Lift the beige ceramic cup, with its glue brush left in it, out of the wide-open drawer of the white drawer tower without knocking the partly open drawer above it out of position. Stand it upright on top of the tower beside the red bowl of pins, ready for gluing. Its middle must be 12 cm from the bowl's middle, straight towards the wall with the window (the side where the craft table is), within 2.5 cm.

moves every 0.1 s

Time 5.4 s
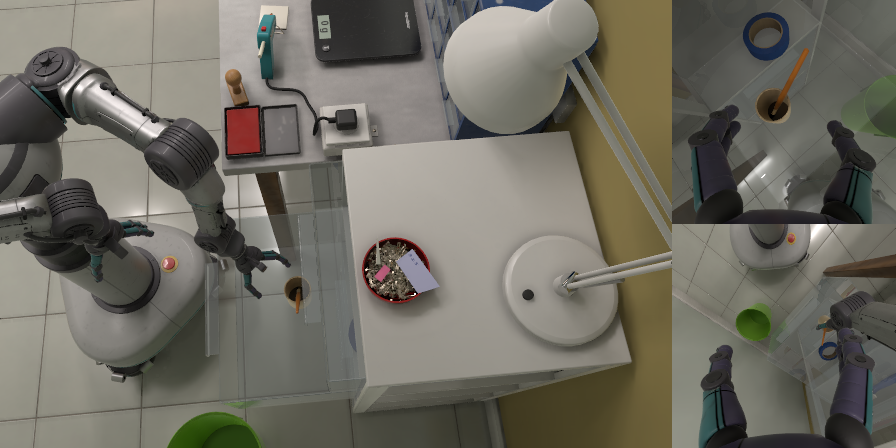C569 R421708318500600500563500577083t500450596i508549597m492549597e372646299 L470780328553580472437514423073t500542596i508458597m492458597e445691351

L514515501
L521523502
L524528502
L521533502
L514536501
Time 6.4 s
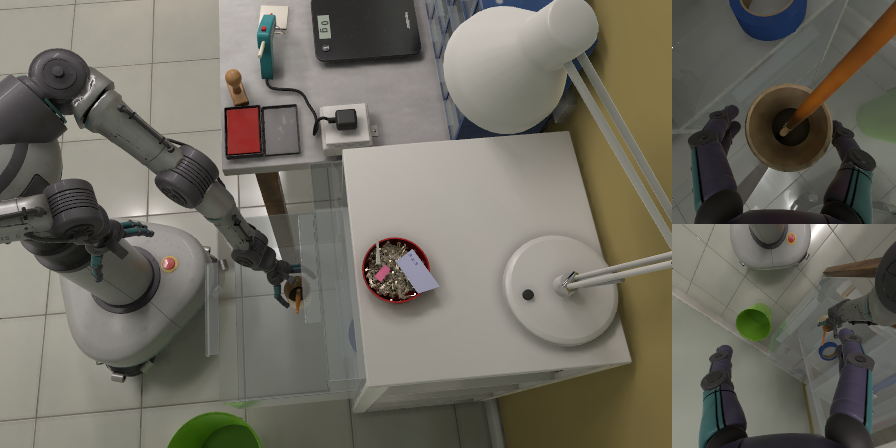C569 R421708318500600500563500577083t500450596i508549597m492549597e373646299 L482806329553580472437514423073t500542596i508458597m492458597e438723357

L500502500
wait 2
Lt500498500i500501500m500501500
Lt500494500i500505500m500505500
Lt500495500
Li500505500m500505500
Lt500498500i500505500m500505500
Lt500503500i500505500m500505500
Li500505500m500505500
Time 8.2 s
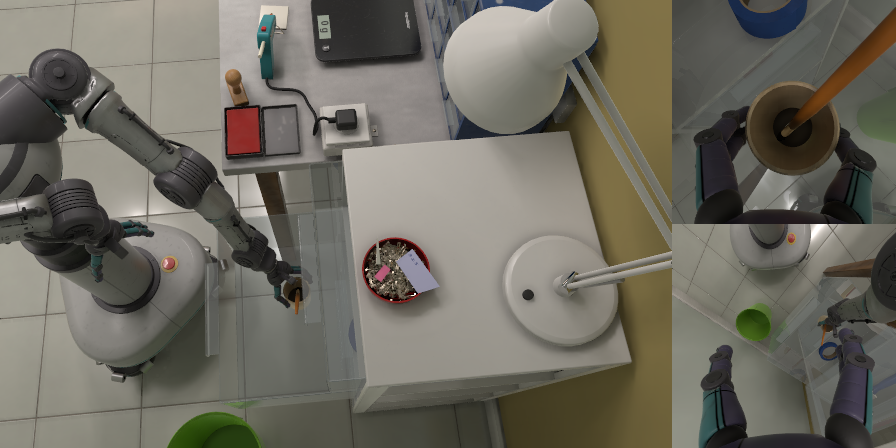C569 R421708318500600500563500577083t500450596i508549597m492549597e373646299 L482807329553580472437514423056t500540596i508471597m492474597e437724357

Lt500474498i500517498m500516497
L500499500t500475497i500518496m500520495
L500494500t500475497i500520496m500522495
L499487500500501500500
L497478499
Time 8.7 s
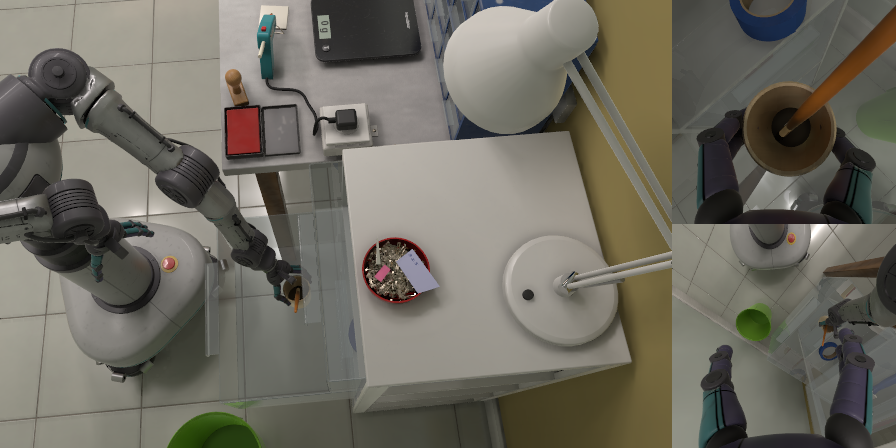C569 R421708318500600500563500577083t500450596i508549597m492549597e373646299 L482805329553580472437514423052t500536596i508473597m492474597e440720357

L492471499i500519496
L485465499
L480460499i500517496m500523494
L478455498500499501500e504450490
Re500500501 L479450498e499447490
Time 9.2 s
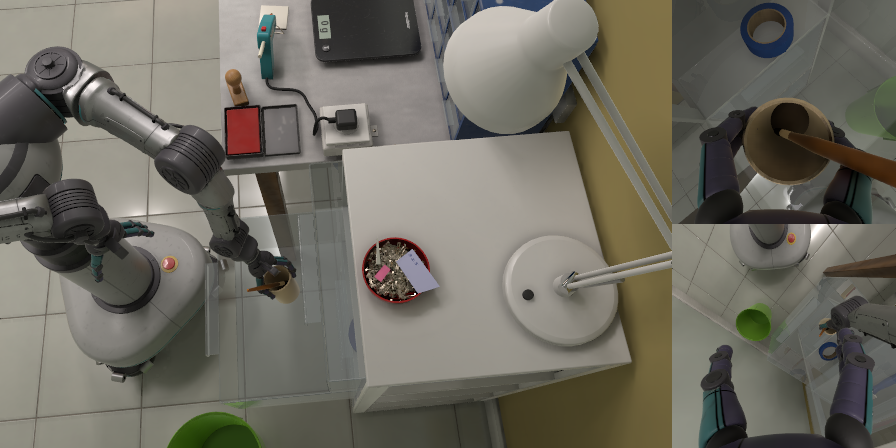C569 R421708318500600500563500577083t500450596i508549597m492549597e373646299 L474785328552580471437514424050t500536596i508476597m492473597e446697353

L485447499500499500500
L492445500500498500500
L497444500500497500500
L499444500500497500500
L500444500500497500500
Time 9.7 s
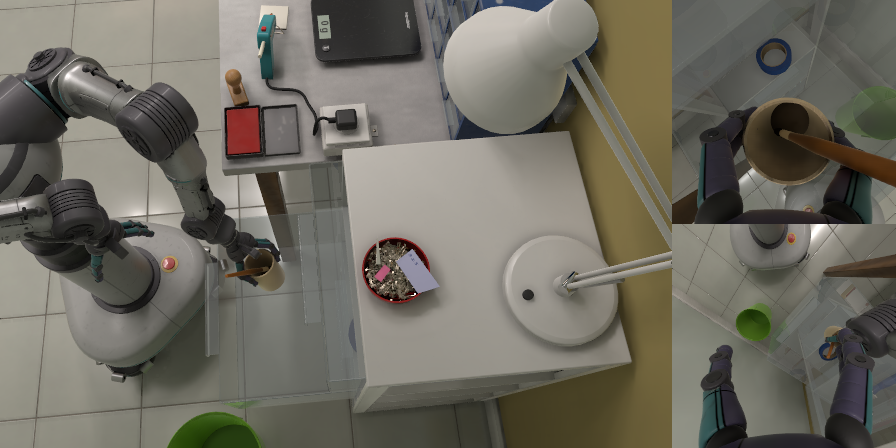C569 R421708318500600500563500577083t500450596i508549597m492549597e373646299 L469759328553580473440513421050t500536596i508476597m492473597e440668353

L500444500501497500500
L500444500
L500443499500498500500
L500443499500497500500
L501444500500497500500
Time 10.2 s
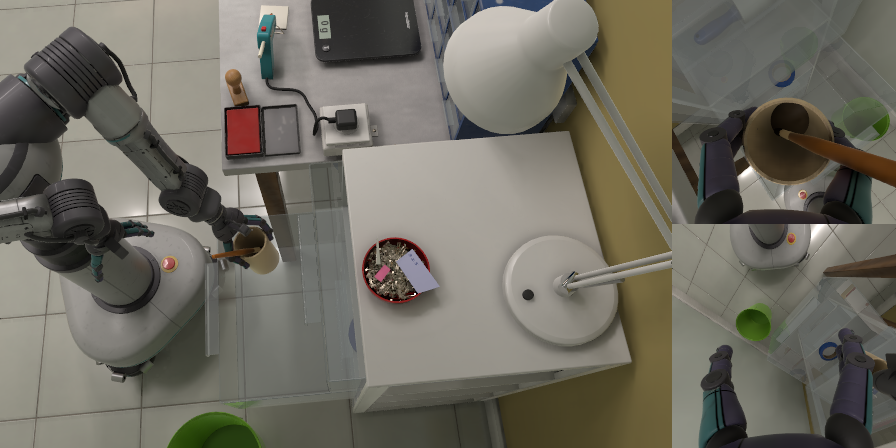C569 R421708318500600500563500577083t500450596i508549597m492549597e373646299 L469726328555580476444514418050t500536596i508476597m492473597e420645355

L504444501500497500500
L507445502500497500500
L514447503500497500500
L523451505500497500500e495497503
L534460509500497500500e516498508
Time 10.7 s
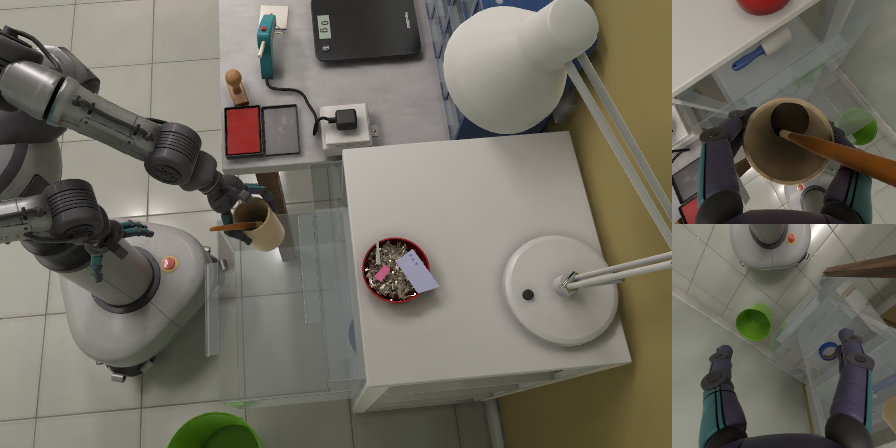C569 R421708317500600500563500577083t500450596i508549597m492549597e373646299 L476697329556580479449514415050t500536596i508476597m492473597e403640353

L543470512500497500500
L549483513500498500500
L552493513500498500500
L554499514500498500500
L553501514
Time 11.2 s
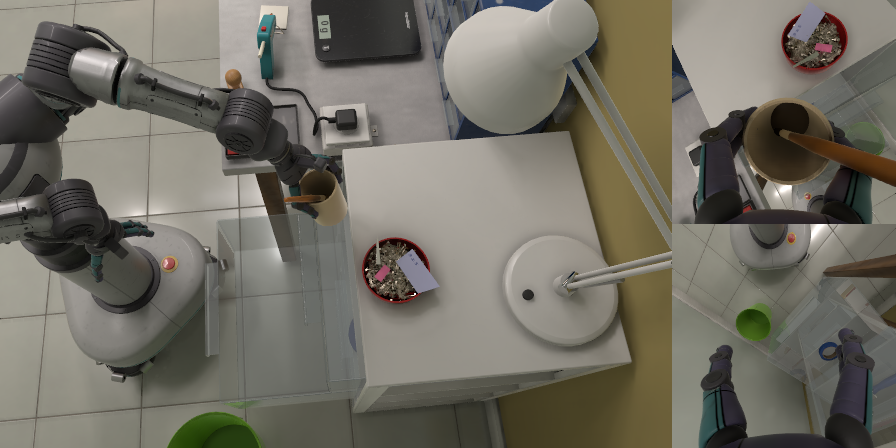C569 R421708318500600500563500577083t500450596i508549597m492549597e373646299 L499689335556581481452514413050t500536596i508476597m492473597e424646357

L548504513
L540507511
L529512508
L519515505
L510513502
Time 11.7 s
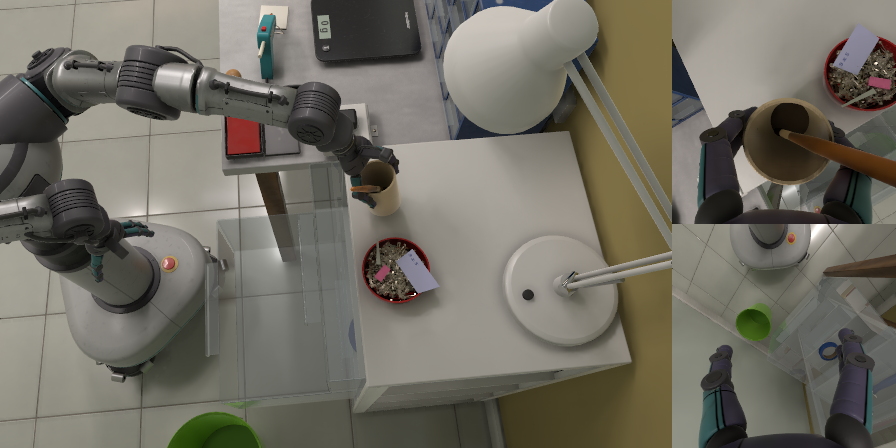C569 R421708318500600500563500577083t500450596i508549597m492549597e373646299 L521695342556581482452514413050t500536596i508476597m492473597e442662362

L505509500
L501505500
L500501500
hold
L500501500500499500500
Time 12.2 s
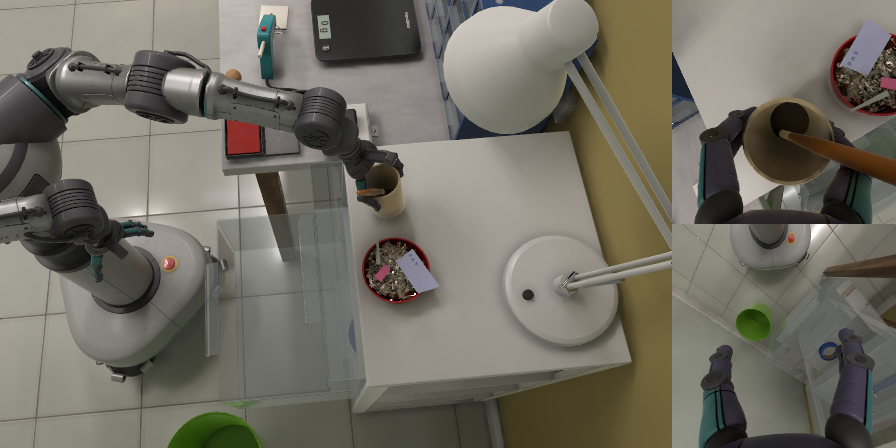C569 R421708318500600500563500577083t500450596i508549597m492549597e373646299 L522697342557580482452514413050t500536596i508476597m492473597e444664362

hold
hold
Lt500478497i500513497m500518496
L501501500t500481498i500511498m500516497
L503502499500500499500t500484499i500509498m500514497
L504503499t500486500i500508499m500513498
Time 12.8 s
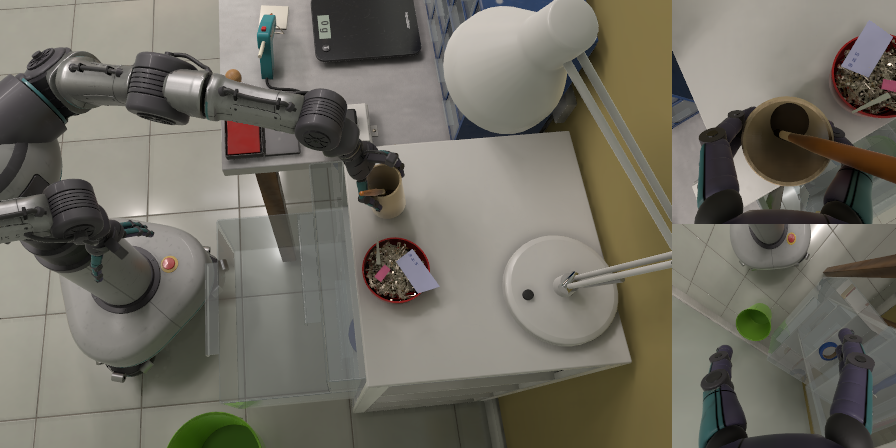C569 R421708318500600500563500577083t500450596i508549597m492549597e373646299 L523698342557580482453514413050t500535595i508475597m492472597e444665362

L504503499499500499500t500487500
L505503498t500488500i500507499m500512499
L505503498500500499500
L504503499500500498500t500489500i500507499
L504503499
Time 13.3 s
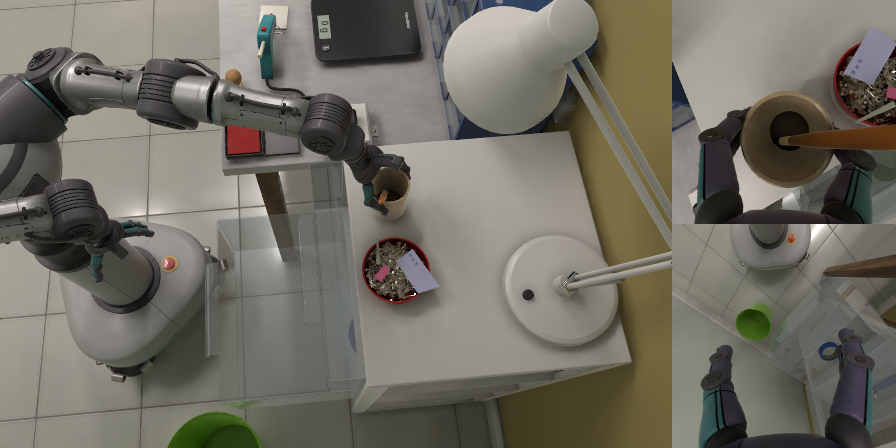C569 R421708318500600500563500577083t500450596i508549597m492549597e373646299 L525699341559579481453514413051t500536595i508474597m492472597e446669363

Lm500513498
Li500506499
Lt500490501m500512499
hold
L500499500
hold
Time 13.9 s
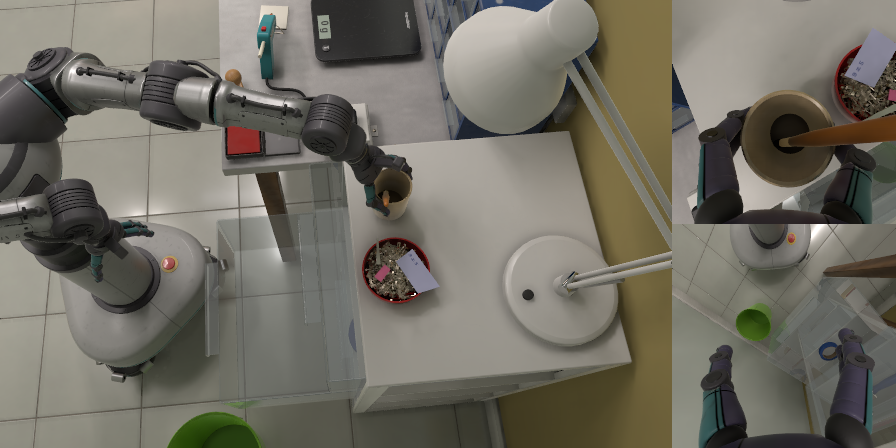C569 R421708318500600500563500577083t500450596i508549597m492549597e373646299 L526699341559578481453514413052t500536596i508474597m492472597e447670363

L500500500m500513498
hold
L500499500
Lt500489500m500511499
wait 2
Lt500490500m500512499
L500500500t500495501i500503500m500506500
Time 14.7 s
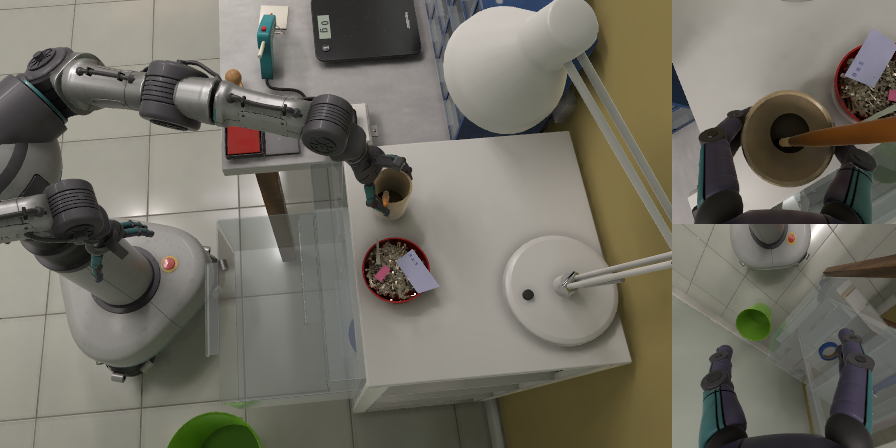C569 R421708318500600500563500577083t500450596i508549597m492549597e373646299 L526699341559578481454514413052t500536596i508474597m492472597e446670363

Lt500500501i500499500m500500501
Lt500501500m500499500
Li500499500
Lt500501500m500499500
Lt500502500i500499500m500499500
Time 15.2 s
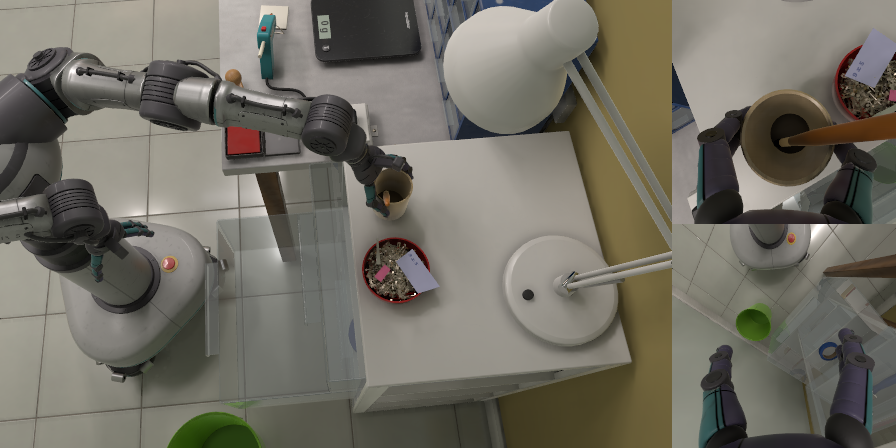C569 R421708318500600500563500577083t500450596i508549597m492549597e373646299 L526699341559578481454514413055t500538596i508472597m492470597e446670363

Lt500504500i500494500m500494500
Lt500506500i500487499m500491500
Lt500507500i500486500m500489500
Lm500491500
Lt500501500
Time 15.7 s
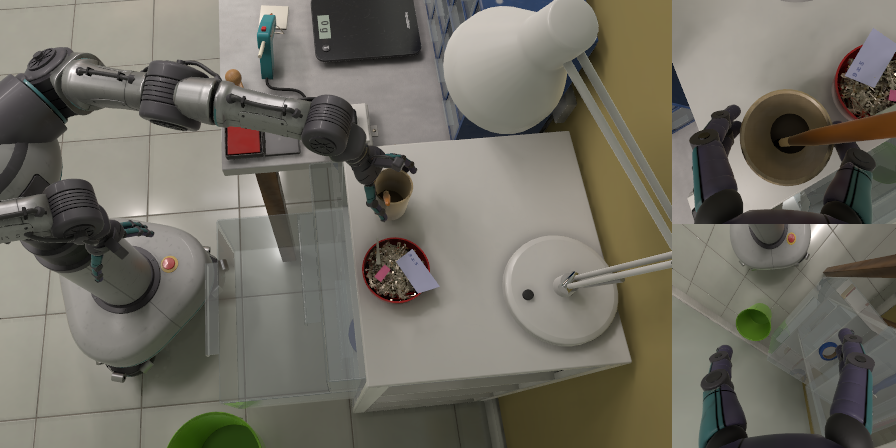C569 R421708318500600500563500577083t500450596i508549597m492549597e373646299 L526699341559578481454514413074t500545596i508460597m492460597e446670363

Lt500498500
hold
hold
L497497501
L491494501
L484487502
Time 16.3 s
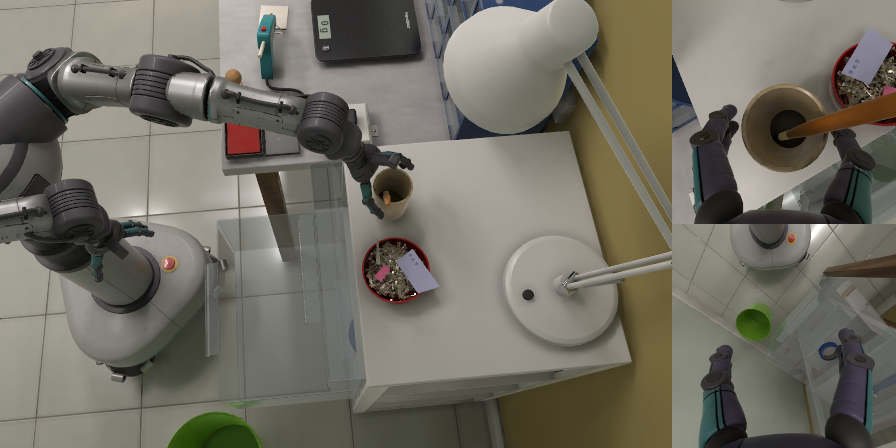C569 R421708318500600500563500577083t500450596i508549597m492549597e373646299 L523697341559578481454514413076t500544596i508457597m492457597e444666362

L477480504
L470477506
L465476507
L463477508
L462480509
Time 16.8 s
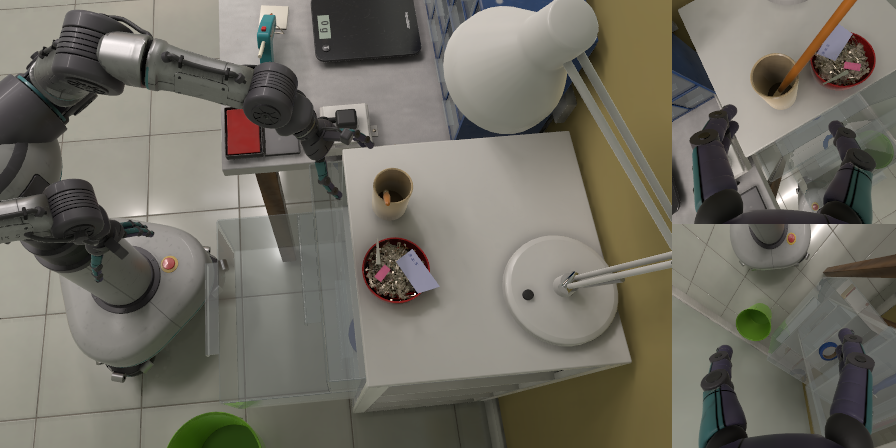C569 R421708318500600500563500577083t500450596i508549597m492549597e373646299 L506685344560578481454514413076t500544596i508457597m492457597e428646362

L464484509
L468486508
L479491506
L491496503
hold
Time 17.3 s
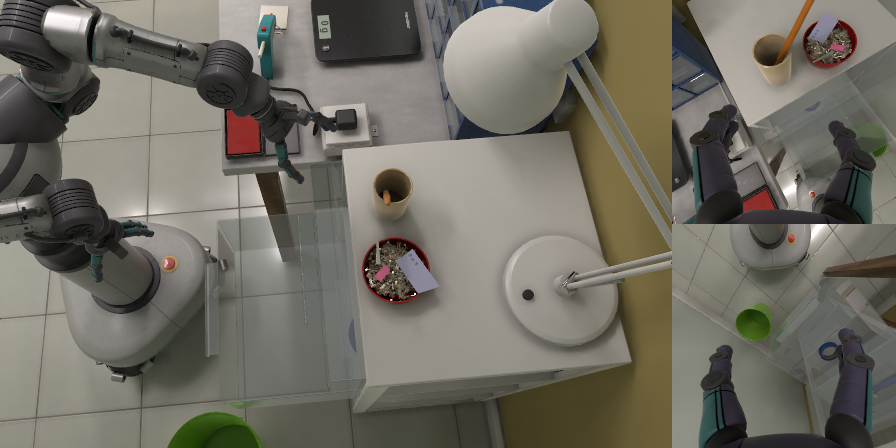C569 R421708318500600500563500577083t500450596i508549597m492549597e373646299 L495680347560578481454514413076t500544596i508457597m492457597e415638365

hold
hold
hold
hold
hold
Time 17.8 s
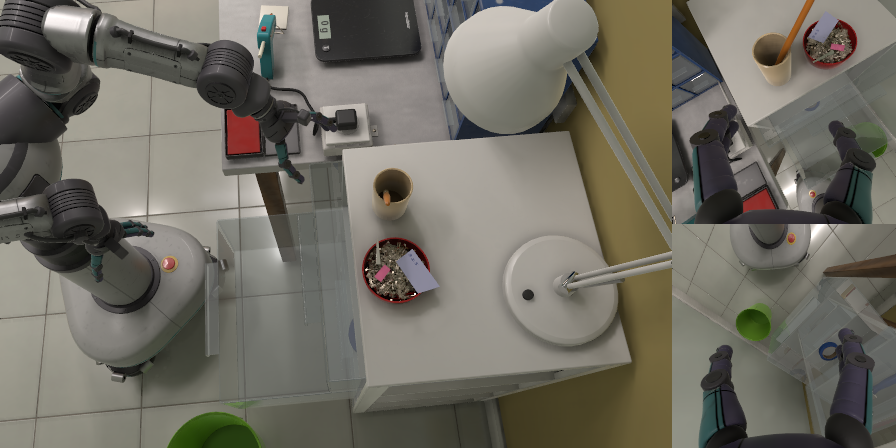C569 R421708318500600500563500577083t500450596i508549597m492549597e373646299 L495680347559578481454514413076t500544596i508457597m492457597e415638365

hold
hold
hold
hold
hold
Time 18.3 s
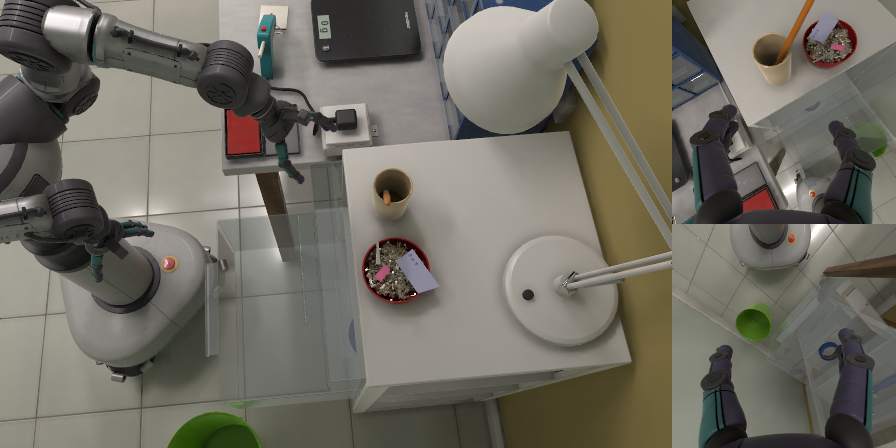C569 R421708318500600500563500577083t500450596i508549597m492549597e373646299 L495680347559578481454514413076t500544596i508457597m492457597e415638365

done
